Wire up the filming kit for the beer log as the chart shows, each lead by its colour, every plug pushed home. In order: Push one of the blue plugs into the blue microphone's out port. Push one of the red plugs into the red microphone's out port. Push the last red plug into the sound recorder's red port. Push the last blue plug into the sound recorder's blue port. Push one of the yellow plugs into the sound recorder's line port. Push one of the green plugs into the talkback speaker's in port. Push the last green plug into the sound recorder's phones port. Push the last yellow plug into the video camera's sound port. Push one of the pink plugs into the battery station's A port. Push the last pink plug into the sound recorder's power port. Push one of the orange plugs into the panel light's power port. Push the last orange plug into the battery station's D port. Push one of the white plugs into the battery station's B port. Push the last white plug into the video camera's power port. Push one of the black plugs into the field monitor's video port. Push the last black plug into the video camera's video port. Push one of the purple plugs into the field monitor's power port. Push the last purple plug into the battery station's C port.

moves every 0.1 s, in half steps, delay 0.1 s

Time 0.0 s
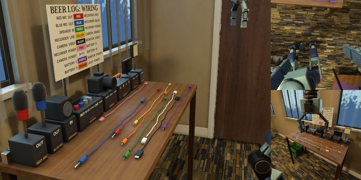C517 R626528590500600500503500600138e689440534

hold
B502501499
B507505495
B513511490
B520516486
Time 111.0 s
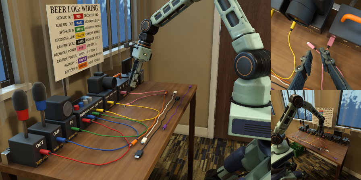C517 R494590573468594487461500592024e582482545

R482526486500448500500
R483522488498456501500
R489516492498470501500
R494510496501482502500
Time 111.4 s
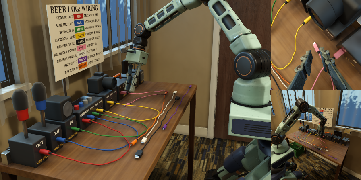C517 R491595570476594474428501569024e577490554

R498504496501492502500
R500500500500498500500
hold
hold
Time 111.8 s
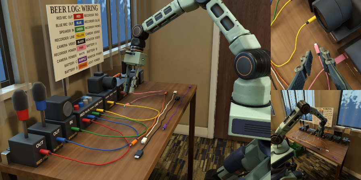C517 R490596570478594472422500563024e576492555

R496514497500498500500
R492532493500494500500
R489550490500492500500
R489558490502492499500
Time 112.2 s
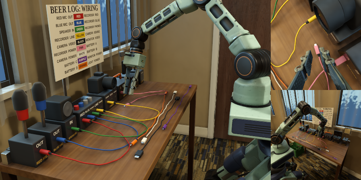C517 R489599569479594472421501561024e574494557

R492552493
R496540497
R500520500
R500506500
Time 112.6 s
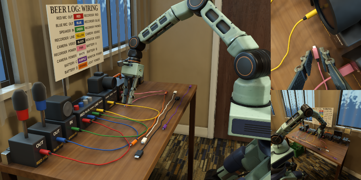C517 R488610568481594471418501558024e570500559

hold
R502500499500500500476
hold
hold
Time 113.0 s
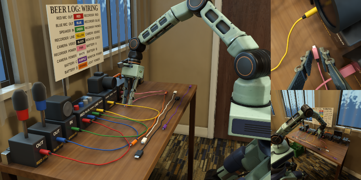C517 R488611567480594472419501558023e570500560

hold
hold
hold
hold
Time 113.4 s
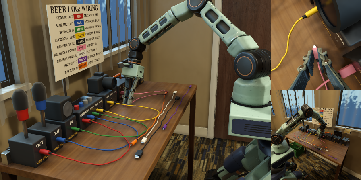C517 R488611567480594472419501558013e570500560

hold
R502490499
R505480497500502500500
R511466495500506500500
R514454491500512500500
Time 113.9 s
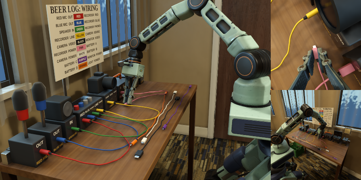C517 R488609567480594472419500559013e571499559

R513446485500522500500
R508448479498530501500
R502458472497540499500
R498470468499550498500
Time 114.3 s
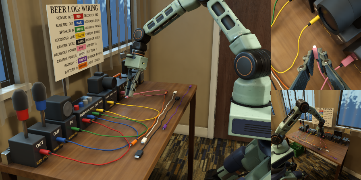C517 R491598564475594476429500571013e577489552

R494480463499554498500
R488488461500556500500
R484494457499556498500
R477500447501556497500
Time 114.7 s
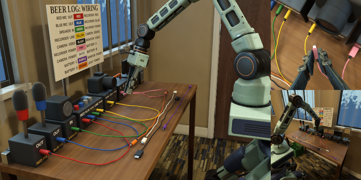C517 R489594556468594487463500593013e579479538

R466506434502556499500
R457512423502556499500
R450518427499550498500
R442522434500544500500
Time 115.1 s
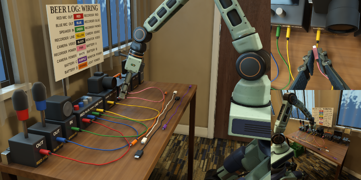C517 R483595542466594502505500600013e572476522

R447522450500534500500
R456518463501524502500
R469516482501516502500
R480512496500508500500
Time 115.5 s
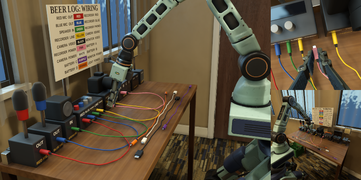C517 R471599531468594511531500595013e560479510

hold
R498502501
hold
hold
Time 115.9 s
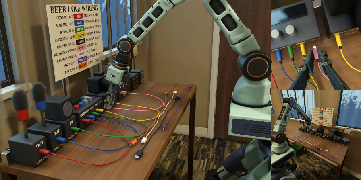C517 R469601531468594512535500594013e558481509

hold
R497500504
R494500507
R493502508
R492502506
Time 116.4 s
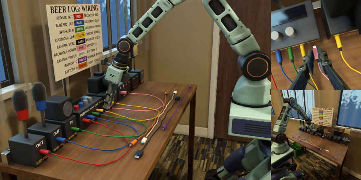C517 R468601532468594512535500594013e557482509

R492500506
R489500505
R489500505
R489500505
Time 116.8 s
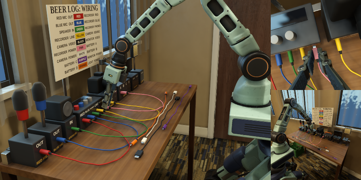C517 R466601533469594511535500594013e556483510

R487500506
R483500506
R479500508502502504500
R477500509
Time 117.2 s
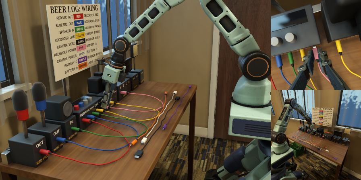C517 R465601533470595511535500594013e555484510

R476500509
R498502501501500502500
hold
R498500501
